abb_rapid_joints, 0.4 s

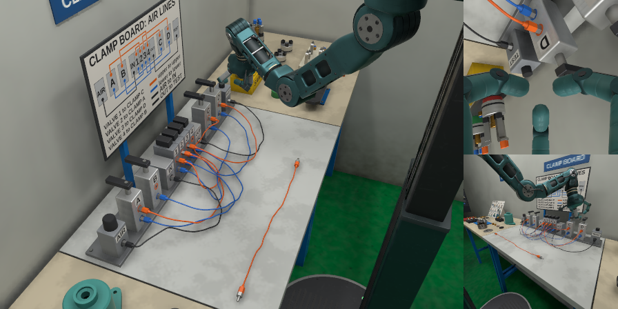R joints 27 35 80 -22 -110 -34, 567 -298 209, 54 -29 -79, 84 18 51, 28, tips 0 -22 136, 20 11 136, -20 11 136. Torso joints 828. Base. Camera 29 923 973, 31 -71 -64, -92 -40 0
MoveAbsJ [27.4,34.6,79.8,-22.4,-110.5,-34.4], vmax, fine, tool0;
g_MoveTo 28.2;
Set_thumb [0.0,-22.1,136.2];
Set_index [19.6,11.3,136.3];
Set_middle [-19.6,11.3,136.4];
Set_torso [828.1];
Set_base [0.0,0.0,0.0];

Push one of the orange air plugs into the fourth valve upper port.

MoveAbsJ [26.7,25.5,89.2,-19.7,-110.9,-19.2], vmax, fine, tool0;
g_MoveTo 28.3;
Set_thumb [0.0,-21.8,136.5];
Set_index [19.7,11.7,136.3];
Set_middle [-19.8,11.7,136.4];
